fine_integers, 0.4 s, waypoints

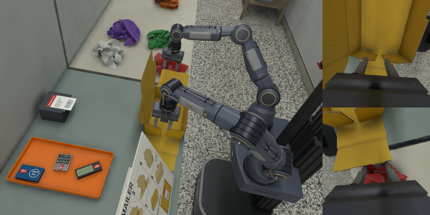R 586 -281 77, -1 12 -99, 100 -9 -2, 55. L 550 130 91, 4 0 -100, -100 -5 -4, 50. Base. Camera 515 831 958, 5 -68 -73, -97 -20 11
58630,-28061,7708,-22531,-20514,-1173,5550,55042,13008,9095,-22538,21407,-464,5008,0,0,0

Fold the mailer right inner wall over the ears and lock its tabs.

57709,-27771,8558,-23135,-19439,-1240,5550,54888,12983,7621,-22762,21619,-146,5305,-1,6,1
